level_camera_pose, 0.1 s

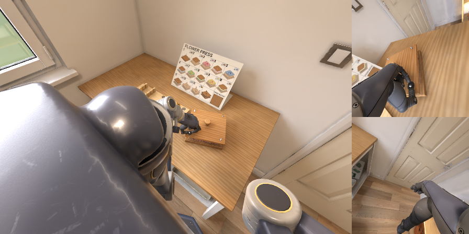R 465 453 -89, 0 100 0, 85 0 53, 96, tips 15 -12 123, 21 106 124, 4 106 125, -13 107 122, -28 104 102. L 72 643 428, 0 100 0, -99 0 -14, 9, tips 18 -30 106, 18 -63 108, 6 -45 65, -10 -42 58, -22 -41 52. Base. Head 58 50. Camera 1507, 0 77 64, 100 0 0
R616613228500600500585500553096t500500500i500500500m500500500r500500500l500500500 L518661357500600500401500486009t500500500i500500500m500500500r500500500l500500500 B500500500 E500500

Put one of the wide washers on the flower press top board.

Lt500501500i500499500r501501500
